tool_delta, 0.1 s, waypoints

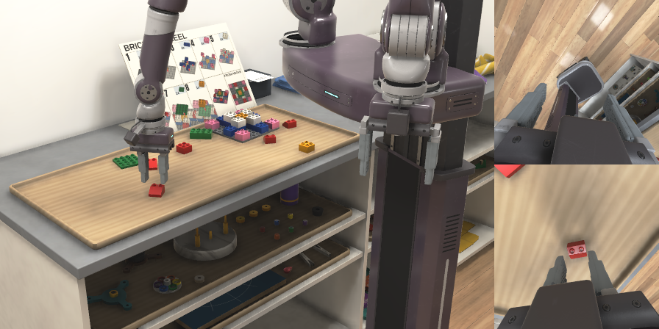R -230 688 1496, 0 100 0, 98 0 -20, 37. L 241 462 1021, 0 100 -1, -94 0 34, 94. Base. Camera 742, 0 40 92, 100 1 0

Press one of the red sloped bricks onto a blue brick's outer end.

R501501508500500500507 L499500500500500501500 B500500500
